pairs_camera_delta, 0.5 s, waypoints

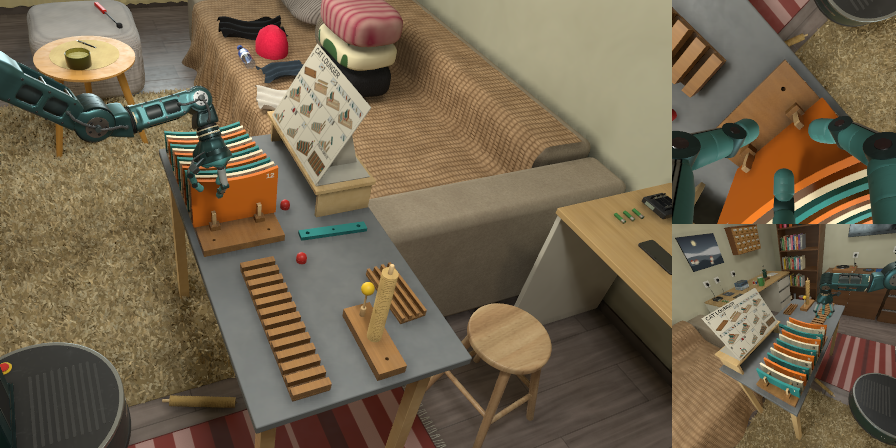R -337 -102 1606, -13 74 66, -64 -57 52, 48, tips 0 -32 153, 28 16 153, -28 16 152. Base. Camera 2014, 11 -74 -66

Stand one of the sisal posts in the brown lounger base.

position x=-1 y=+1 z=-1 rotation rx=+7.1 ry=-42.9 rz=-39.1 grip=-12 thumb thumb_x=+0 thumb_y=+7 thumb_z=+0 index index_x=-6 index_y=-4 index_z=+0 middle middle_x=+4 middle_y=-2 middle_z=+0
